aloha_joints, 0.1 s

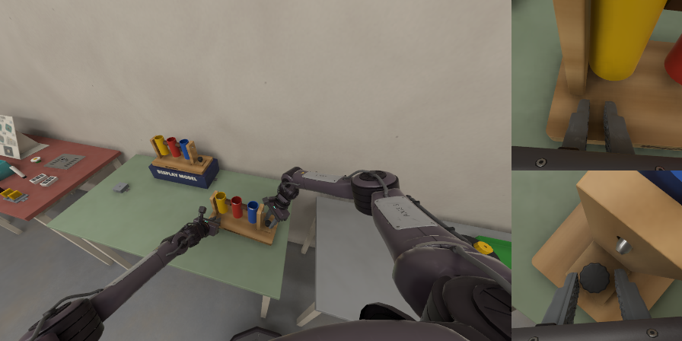R joints 68 34 -103 55 -52 21 -165, 537 -211 62, -6 39 -92, 99 15 0, 37. L joints 39 19 -73 54 -7 -8 -128, 639 28 38, 63 -45 -63, -59 -81 0, 14. Torso joints 881. Base. Camera 136 -25 798, 71 -21 -68, -28 -96 0
[0.681, 0.335, -1.268, 0.951, -0.130, -0.145, -2.238, 0.13, 1.182, 0.593, -1.797, 0.964, -0.916, 0.371, -2.873, 0.33, 0.881, 0.000, 0.000, 0.000]

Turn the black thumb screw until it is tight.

[0.681, 0.330, -1.271, 0.941, -0.139, -0.149, -2.237, 0.13, 1.199, 0.587, -1.827, 0.964, -0.913, 0.388, -2.876, 0.22, 0.880, 0.000, 0.000, 0.000]
